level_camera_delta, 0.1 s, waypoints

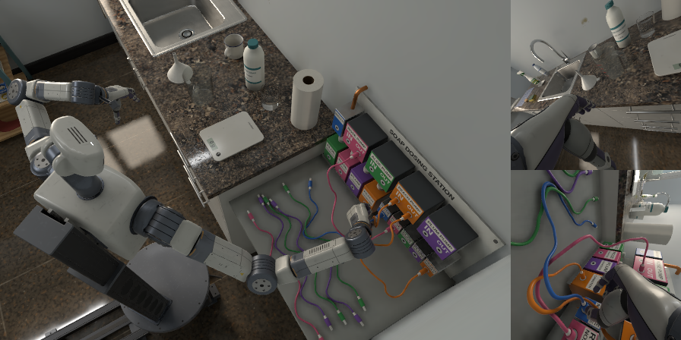R 344 1243 511, 71 65 29, -48 14 87, 16, tips 15 26 124, 15 69 125, 7 44 73, -10 40 66, -22 39 60. L -526 1104 903, 0 100 0, -46 0 -89, 96, tips 15 12 123, 21 -106 124, 4 -106 125, -13 -107 122, -28 -104 102. Base. Camera 1375, -4 87 50, 100 4 0

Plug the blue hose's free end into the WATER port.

R430450480511508527501t500500500i500500500m500500501l500500500 L500500500 B500500500
